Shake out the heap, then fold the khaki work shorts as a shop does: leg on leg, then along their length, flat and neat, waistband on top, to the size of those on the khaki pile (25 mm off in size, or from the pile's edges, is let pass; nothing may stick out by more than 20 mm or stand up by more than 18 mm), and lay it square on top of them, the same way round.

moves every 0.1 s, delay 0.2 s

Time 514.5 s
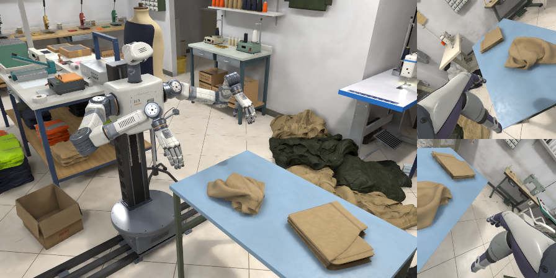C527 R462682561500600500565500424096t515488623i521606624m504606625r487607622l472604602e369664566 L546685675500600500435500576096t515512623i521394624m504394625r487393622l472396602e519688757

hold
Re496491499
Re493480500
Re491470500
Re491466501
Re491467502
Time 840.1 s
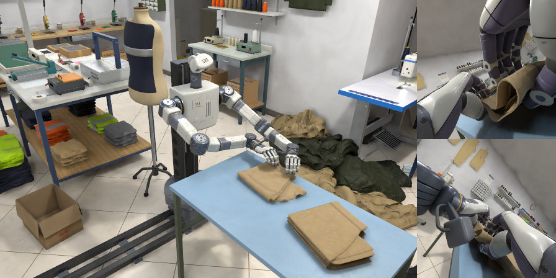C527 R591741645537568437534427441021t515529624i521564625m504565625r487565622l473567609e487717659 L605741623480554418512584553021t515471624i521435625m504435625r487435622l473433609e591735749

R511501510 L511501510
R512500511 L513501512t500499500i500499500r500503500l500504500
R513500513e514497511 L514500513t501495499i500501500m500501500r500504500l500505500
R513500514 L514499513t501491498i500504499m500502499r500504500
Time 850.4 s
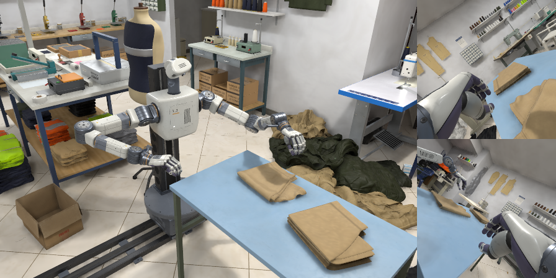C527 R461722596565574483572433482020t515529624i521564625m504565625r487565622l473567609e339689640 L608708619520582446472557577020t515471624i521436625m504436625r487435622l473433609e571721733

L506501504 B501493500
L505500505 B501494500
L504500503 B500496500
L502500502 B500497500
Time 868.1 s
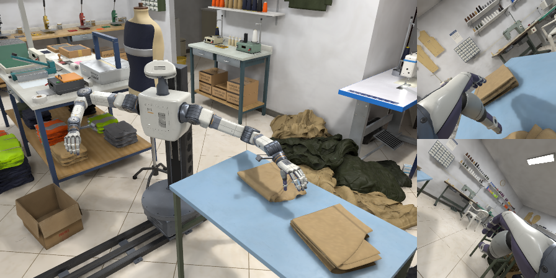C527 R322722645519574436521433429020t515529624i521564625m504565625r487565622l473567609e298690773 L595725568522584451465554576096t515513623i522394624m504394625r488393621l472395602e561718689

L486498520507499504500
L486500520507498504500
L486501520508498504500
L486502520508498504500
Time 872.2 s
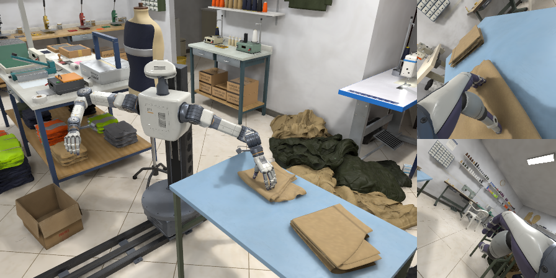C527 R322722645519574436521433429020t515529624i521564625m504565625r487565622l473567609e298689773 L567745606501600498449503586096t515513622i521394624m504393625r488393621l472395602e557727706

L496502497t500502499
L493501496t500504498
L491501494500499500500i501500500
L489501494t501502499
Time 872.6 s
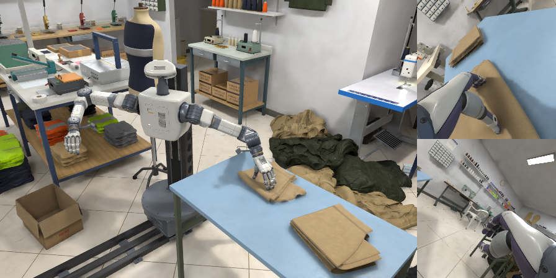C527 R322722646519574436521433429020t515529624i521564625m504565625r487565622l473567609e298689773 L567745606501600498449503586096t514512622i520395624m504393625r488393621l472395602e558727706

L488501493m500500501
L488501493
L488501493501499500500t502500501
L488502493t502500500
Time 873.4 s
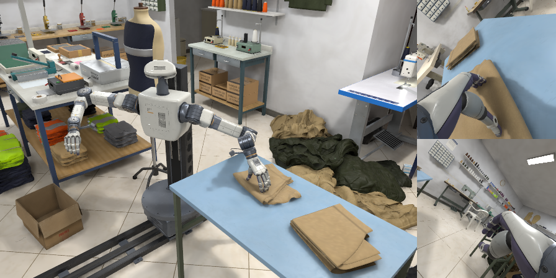C527 R322722645519574436521433429020t515529624i521564625m504565625r487565622l473567609e298689773 L559745601502600498448503585096t515516620i521395624m504393626r488393621l472395602e558725701

L496502498
hold
Lt501500500
hold
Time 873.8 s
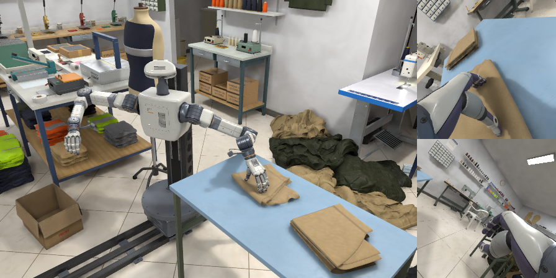C527 R322722645519574436521433429020t515529624i521564625m504565625r487565622l473567609e298689773 L557745600501600498447503585096t515516620i521395624m504393625r488393621l472395602e559725699

Lt501501500
L499501499m501502500
L496501498
L491501495
L486502493500499500500t501500500
L482501490i499501500
L478501488500498500500t501499500i499503501e504489484
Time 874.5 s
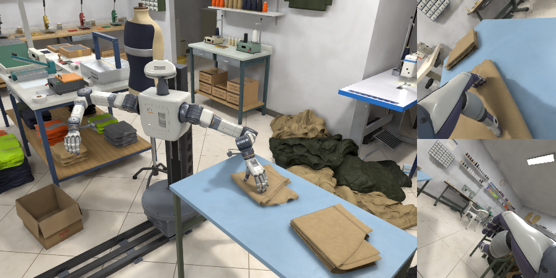C527 R322722645519574436521433429020t515529624i521564625m504565625r487565622l473567609e298689773 L556745600501600498447503585096t515517620i521395624m504394625r488393621l472395602e559725698

L475501486i499504501
L474501485501498500500i500501501m500500499
L474501485m500499500
L474501485500498500500i501499499
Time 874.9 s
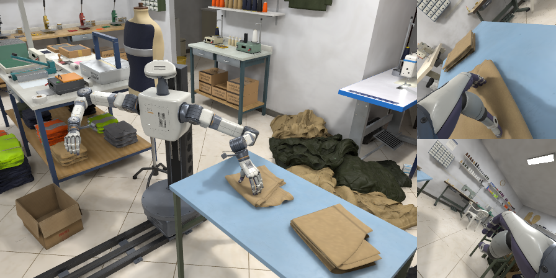C527 R322722645519574436521433429020t515529624i521564625m504565625r487565622l473567609e298690773 L548745595502600498445503584096t515517620i520397625m504395625r488393621l472395602e560721693

L474501485500498501500i501499499
L473501485500498501500
L474501485500498501500i501496498
L474501485500498500500
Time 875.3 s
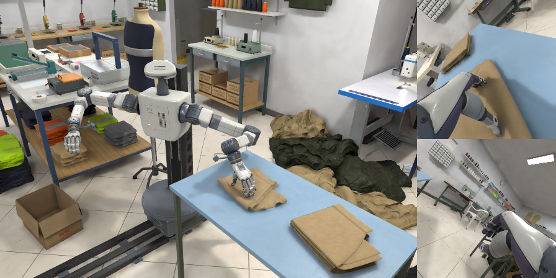C527 R322722645519574436521433429020t515529624i521564625m504565625r487565622l473567609e298690773 L538745590502600498443503582096t515516620i521398625m504394625r488393621l472395602e561716684

L474501485i501495498
L473501485500498500500i501494498
L474502485
L474501485500498501500i501494497
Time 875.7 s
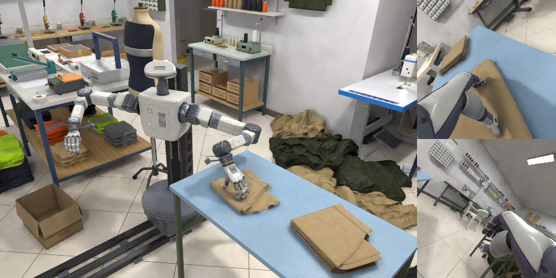C527 R322722645519574436521433429020t515529624i521564625m504565625r487565622l473567609e298689773 L529745585502600498441503581096t515516620i521398625m504394625r488393621l472395602e560707673

L474501486500498501500
L474501486m500501501
L475501486500498500500i500497499
L478501487
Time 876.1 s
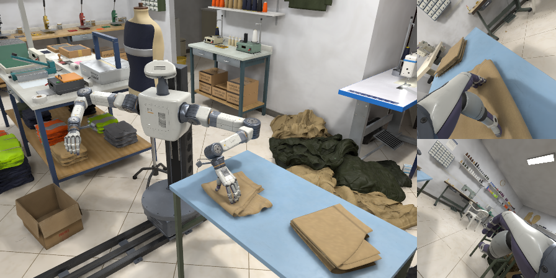C527 R322722645519574436521433429020t515529624i521564625m504565625r487565622l473567609e298689773 L518745578502600498439503579096t515516620i522394624m504393625r488393621l472395602e558693662

L482502489
L486501492501499501500i500501500e488486485
L490501494i500503501m501502500
L495502497
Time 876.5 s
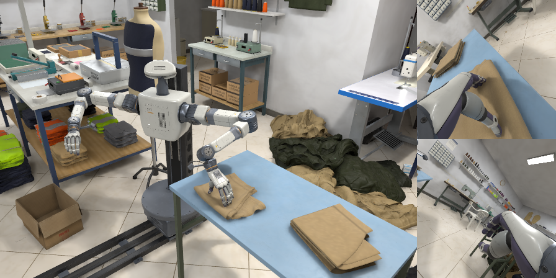C527 R322722645519574436521433429020t515529624i521564625m504565625r487565622l473567609e298690773 L511745574502600498437503578096t515516620i522392623m503393626r488393621l472395602e551680652

L498502499500500500500
hold
Li499501500m501501500
hold
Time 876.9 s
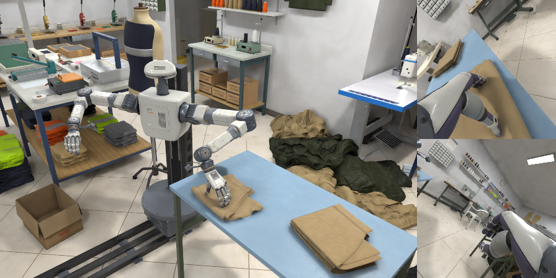C527 R322722646519574436521433429020t515529624i521564625m504565625r487565622l473567609e298689773 L507745572502600498436503577096t515516620i522394624m504394625r488393621l472395602e549677649

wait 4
Lm501501501
Li500502501
Li500503501
L500501499i500504501
L498501498i500505501
L496501496
L493502495500499500500i501504501m501501500
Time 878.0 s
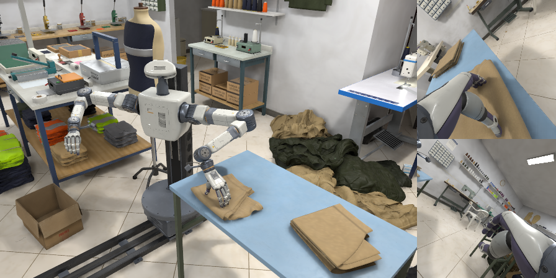C527 R322722646519574436521433429020t515529624i521564625m504565625r487565622l473567609e298689773 L507745572502600498436503577096t515516620i521397625m504394626r488393621l472395602e549677649

L491502493i501504501
L490501491500498500500i500505502
L489501490i500505501
L488501490501498501500i500505501
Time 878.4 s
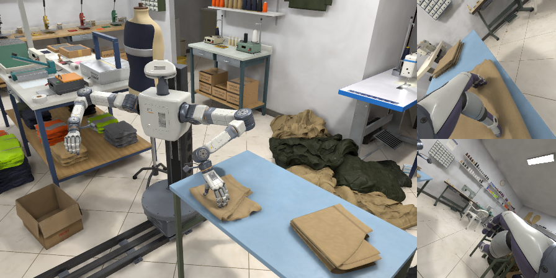C527 R322722646519574436521433429020t515529624i521564625m504565625r487565622l473567609e298689773 L505745571502600498436503577096t515516620i521400625m504394625r488393621l472395602e546675647

L488501489m501499500
L488502490500498500500
L488502490500498500500m500498500
L488502490i500503501
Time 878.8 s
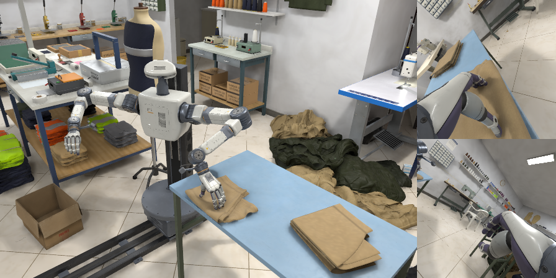C527 R322722646519574436521433429020t515529624i521564625m504565625r487565622l473567609e298689773 L500745567502600498434503575096t515517620i521403626m504395626r488393621l472395602e540671641

L489501490501499501500
L490502492500499501500m500498500
L492502494e487493492
L494502495500499500500e488490494
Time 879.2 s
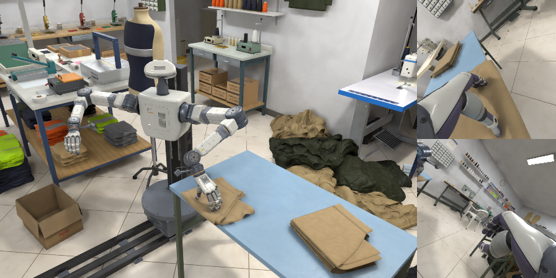C527 R322722646519574436521433429020t515529624i521564625m504565625r487565622l473567609e298689773 L497745564502600498432503573096t515517620i521403626m504395626r488393621l472395602e534668637

Le491492496
Li500503500m500498499
Li500502500
hold
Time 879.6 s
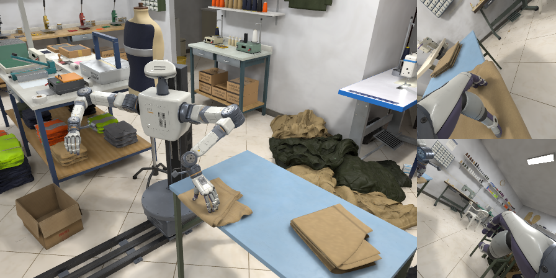C527 R322722646519574436521433429020t515529624i521564625m504565625r487565622l473567609e298689773 L493745561502600498431503572096t515517620i521403626m504394626r488393621l472395602e530665634

hold
hold
L501494500
L501486500501501501500i500503501
L503475500
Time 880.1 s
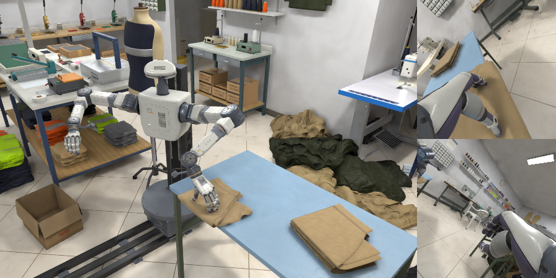C527 R322722646519574436521433429020t515529624i521564625m504565625r487565622l473567609e298689773 L493745561502600498431503572096t515517620i521403626m504393625r488393621l472395602e530664634

L506467500501502500500t500497502i500495499m500501500
L515461502500504500500t500496503i500490498m500501501
L526460504500506500500i500490498
L538467507499506500500
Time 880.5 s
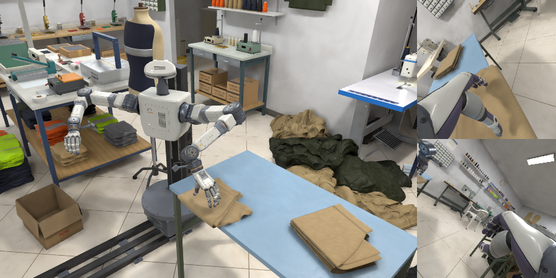C527 R322722645519574436521433429020t515529624i521564625m504565625r487565622l473567609e298689773 L495735561502600499432502573096t516515621i521402626m504393625r488393621l472395602e532663637

L546474508499505499500
L550481509499505499500
L552484508499505499500
L553488508499504499500
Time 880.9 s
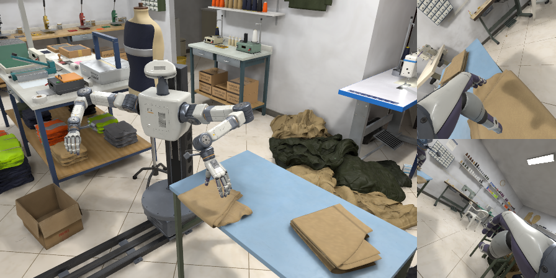C527 R322722646519574436521433429020t515529624i521564625m504565625r487565622l473567609e298689773 L509723564502600497438503578096t516512623i521396625m504393626r488393621l472395602e544666648

L553490508500504499500
L553492508500504499500
L554494507500504499500e509557517
L555497506499504499500e504550515
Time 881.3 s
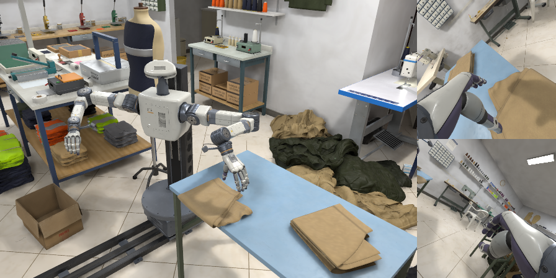C527 R322722645519574436521433429020t515529624i521564625m504565625r487565622l473567609e298689773 L529718567502600496442504582096t516512623i521397625m504393626r488393621l472395602e555683659

L556499505499505499500e501540513
L555500505499505499500e500532512
L554502504499504498500
L555503503498504498500
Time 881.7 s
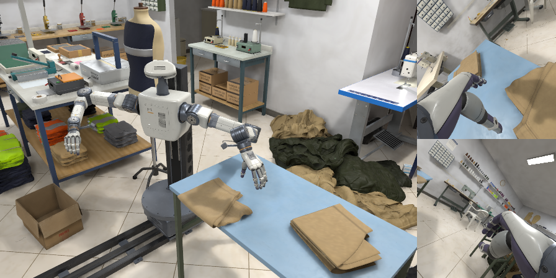C527 R322722645519574436521433429020t515529624i521564625m504565625r487565622l473567609e298690773 L550717569502600495448505585096t516512623i521397625m504393626r488393621l472395602e558703665

L555504502498504498500
L554505501498504499500
L554506500499504499500
L554507497499504499500
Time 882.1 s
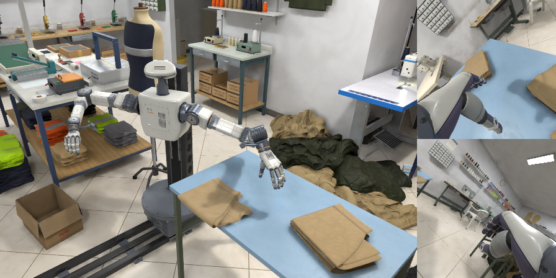C527 R322722645519574436521433429020t515529624i521564625m504565625r487565622l473567609e298690773 L571718570503600493452508588096t516512623i521397625m504393626r488393621l472395602e557711668

L554508495498504498500
L552513492498504498500
L548518489497504498500e502480493
L540521488
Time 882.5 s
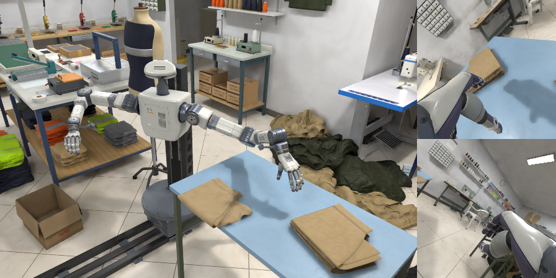C527 R322722645519574436521433429020t515529624i521564625m504565625r487565622l473567609e298690773 L592721569504600491458510590096t516512623i521397625m504393626r488393621l472395602e557710667

L531522489498502499500
L523519491498501499500
L517514493498501499500
L510508496
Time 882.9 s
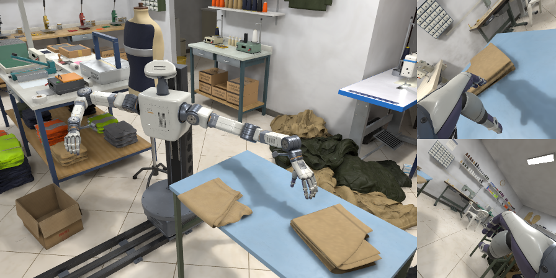C527 R322722645519574436521433429020t515529624i521564625m504565625r487565622l473567609e298689773 L606729565504599489461512591096t516512623i521397625m504393626r488393621l472395602e557702664

hold
hold
hold
Lt504497501i501495498
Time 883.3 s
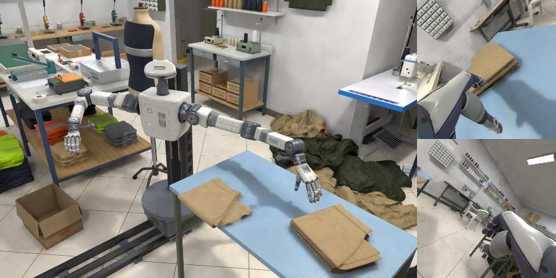C527 R322722645519574436521433429020t515529624i521564625m504565625r487565622l473567609e298689773 L610732564505599487462514591096t516512623i521397625m504393626r488393621l472395602e557698662

Lt533476502i502488495m500492499r500497499
Lt556446489i504472484m500481495r498488496l497496498
Lt553420469i505465475m500467487r497479491l494491494
Lt517411453i504471477m500464480r495468479l490486488
Lt488434461i503484485m500477485l491486486
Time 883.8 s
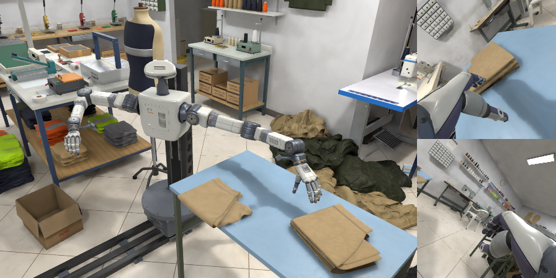C527 R322722645519574436521433429020t515529624i521564625m504565625r487565622l473567609e298689773 L610732564505599487462514591091t548491624i522386621m504385624r487389620l472394601e557698662

Lt478464479i501493492m500489491l494489488
Lt484487493i501496495m500495494r499494494l497494493
Lt492495498i500497496
L500501499499500499500l499498498
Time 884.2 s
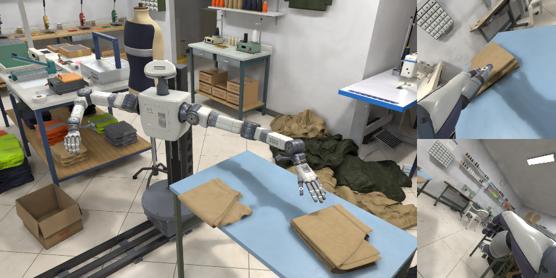C527 R322722645519574436521433429020t515529624i521564625m504565625r487565622l473567609e298689773 L610732564505599487462514591031t564401577i526360601m504351606r483358600l462380590e557698662

L500504498t498499500i500497496
L501507497498500499500m500499500l500500499
L502510495497500499500i501497496l500500499
L502513494495500498500
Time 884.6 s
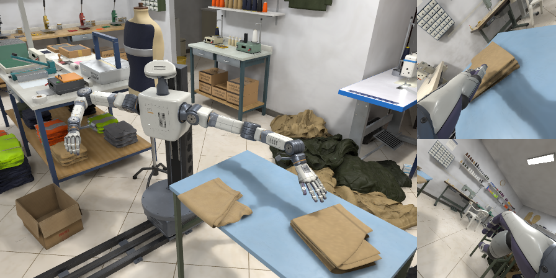C527 R322722645519574436521433429020t515529624i521564625m504565625r487565622l473567609e298689773 L610732564506599486462515591028t556397575i526359600m504347602r482355597l460377586e557699662

L502516492494500498500
L502519491493500497500
L503519490493500497500
L503518491494500497500
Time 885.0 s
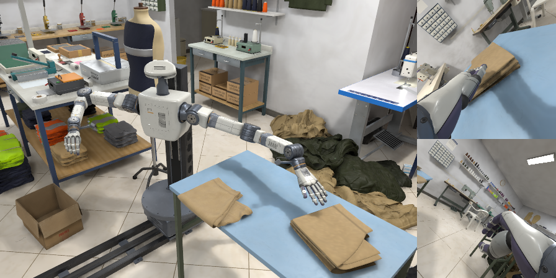C527 R322722645519574436521433429020t515529624i521564625m504565625r487565622l473567609e298689773 L610736561508598481462521590029t555396575i527359600m504346602r482355597l460377585e557702662

L503515492495500498500
L502512493496500499500
L501510495496500499500
L501506497
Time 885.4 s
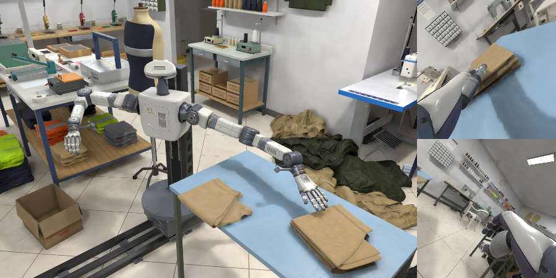C527 R322722645519574436521433429020t515529624i521564625m504565625r487565622l473567609e298689773 L612743558511596473463529588029t555396575i527359600m504346602r482355597l460377585e555707662

hold
hold
hold
L500502500
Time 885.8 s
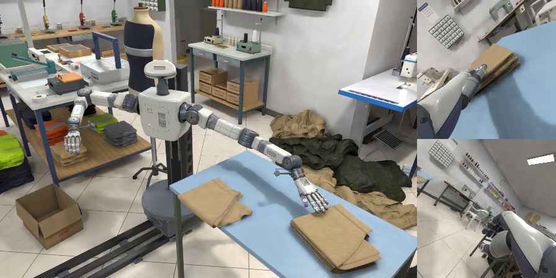C527 R322722645519574436521433429020t515529624i521564625m504565625r487565622l473567609e298689773 L612746556512595470463532587029t555396575i527359600m504346602r482355597l460377585e554709661

L500503500
L500503500
L500503500
hold
hold
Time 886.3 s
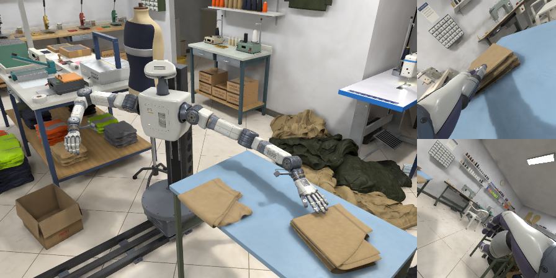C527 R322722645519574436521433429020t515529624i521564625m504565625r487565622l473567609e298689773 L612746556512595470463532587029t555396575i527359600m504346602r482355597l460377585e554710661

hold
L499501500500500502500
L499501500500500505500
L498502500500500507500
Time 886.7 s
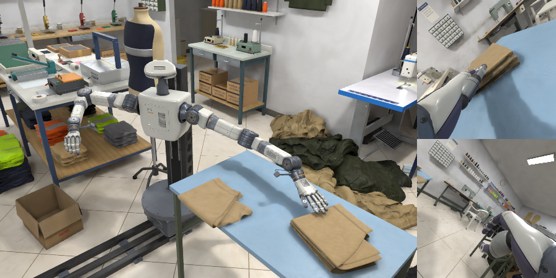C527 R322722645519574436521433429020t515529624i521564625m504565625r487565622l473567609e298689773 L612747556512595470463532587029t555396575i527359600m504346602r482355597l460377585e554710661

L498501499500500507500
L498501500500500504500
hold
hold
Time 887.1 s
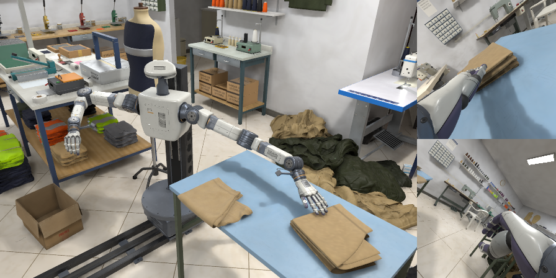C527 R322722645519574436521433429020t515529624i521564625m504565625r487565622l473567609e298689773 L611748556504595470461529587029t555396575i527359600m504346602r482355597l460377585e553710658

Li500498497
Li500497496
hold
L500502500i500498497
L500503500
hold
Li500498497
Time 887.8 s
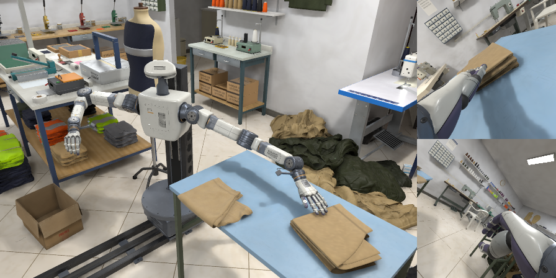C527 R322722645519574436521433429020t515529624i521564625m504565625r487565622l473567609e298689773 L611748556504595470461529587029t555396575i527359600m504346602r482355597l460377585e553710658

Li500497496
Lm501501501
Li500497495
L500502500i500497495
L500504500i500497495r501501501
Li500499498
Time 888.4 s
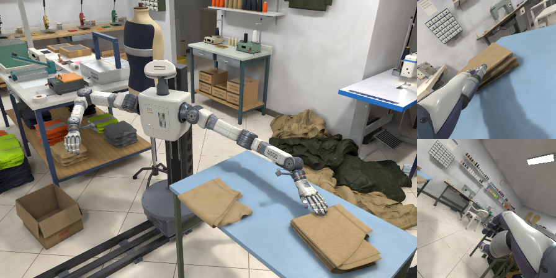C527 R322722645519574436521433429020t515529624i521564625m504565625r487565622l473567609e298689773 L611748556504595470461530587029t555396575i527358599m504346601r482355597l460377585e553710658

Li500499498m500502502
Li500499497
Lr500501502
Li500498496
Li501498496r500502502
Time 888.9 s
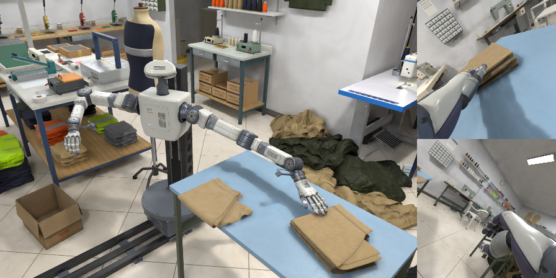C527 R322722646519574436521433429020t515529624i521564625m504565625r487565622l473567609e298689773 L611749556504595469461530587029t555396575i526358599m505346601r483355597l460377585e552710658

L499502502i501498495r500501501
L498502504m500502503
L498502506i500499497r499502502
L497502507i500499500r499502502
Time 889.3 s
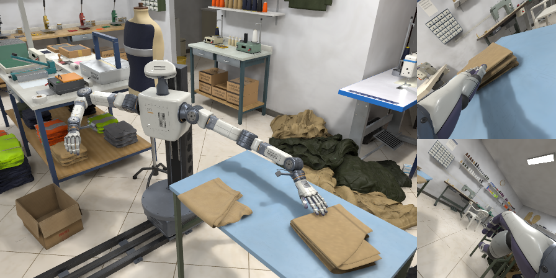C527 R322722646519574436521433429020t515529624i521564625m504565625r487565622l473567609e298689773 L611749556504595469461530587030t555396575i527357598m505346601r483354597l460377585e553710658

L496502509i500500502m499503503
L495502510m499502502r500503503e508502518
L495502511m499503503e508502518
L496502510m500504504
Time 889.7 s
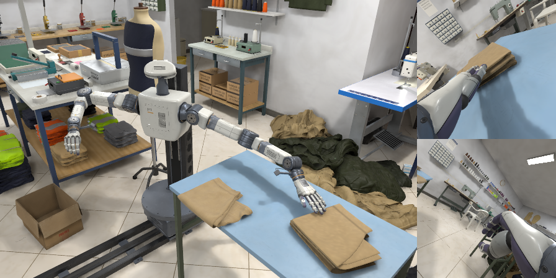C527 R322722645519574436521433429020t515529624i521564625m504565625r487565622l473567609e298689773 L610749559504595469461530587031t555396575i527356596m504345601r482354596l460377585e555711663

L496502511m500504504r500503503
L496502510
L497502509m500504504r500503503
L498502507m500504504r500503504
